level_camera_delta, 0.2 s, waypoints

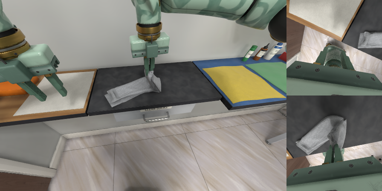R 22 226 324, 5 100 1, 98 -5 17, 5. L -254 211 197, 0 100 1, 94 0 34, 42. Base. Head -8 48. Camera 1185, 0 74 67, 100 0 0

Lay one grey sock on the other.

R466517501501483497498 L498500498499501500500 B500500500
